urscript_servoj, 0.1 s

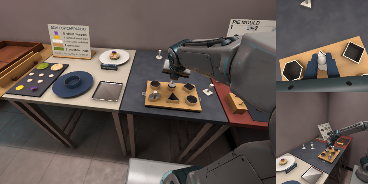R joints -17 -7 -5 123 -24 36 40, 493 37 103, 53 -12 -84, -22 -97 0, 16. Torso joints 354. Base. Camera 3 160 486, 68 8 -72, 12 -99 0
servoj([-0.2991, -0.1301, -0.0915, 2.1420, -0.4131, 0.6341, 0.7051])
rq_move(217)
set_torso([0.354])
set_base([0.000, 0.000, 0.0000])

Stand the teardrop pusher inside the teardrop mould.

servoj([-0.2953, -0.1243, -0.0930, 2.1534, -0.4127, 0.6172, 0.7163])
rq_move(254)
set_base([0.000, 0.000, -0.0004])
